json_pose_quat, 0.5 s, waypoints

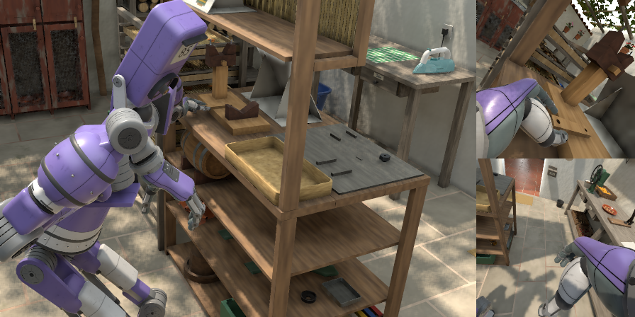R 239 -367 258, -18 18 -97, 98 5 -17, 80, tips 15 -1 124, 21 95 125, 4 94 125, -12 95 122. L 211 806 44, 87 42 -26, 44 -90 0, 22, tips 16 -20 125, 15 -72 126, 6 -44 70, -10 -41 63. Base. Camera 385 -1321 864, -1 90 -44, 100 3 5
{"right": {"position": [0.239, -0.367, 0.258], "rotation": [0.130, -0.689, -0.714, -0.004], "gripper": 0.080, "thumb": [0.015, -0.001, 0.124], "index": [0.021, 0.095, 0.125], "middle": [0.004, 0.094, 0.125], "ring": [-0.012, 0.095, 0.122]}, "left": {"position": [0.211, 0.806, 0.044], "rotation": [0.137, -0.773, -0.176, -0.594], "gripper": 0.022, "thumb": [0.016, -0.020, 0.125], "index": [0.015, -0.072, 0.126], "middle": [0.006, -0.044, 0.070], "ring": [-0.010, -0.041, 0.063]}, "base": [0.000, 0.000, 0.000]}

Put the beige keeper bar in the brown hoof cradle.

{"right": {"rotation": [0.130, -0.689, -0.713, -0.003], "thumb": [0.015, -0.001, 0.125], "index": [0.021, 0.095, 0.126]}, "left": {"position": [0.221, 0.811, 0.043], "gripper": 0.024, "index": [0.015, -0.073, 0.126], "middle": [0.006, -0.044, 0.075], "ring": [-0.010, -0.041, 0.065]}}
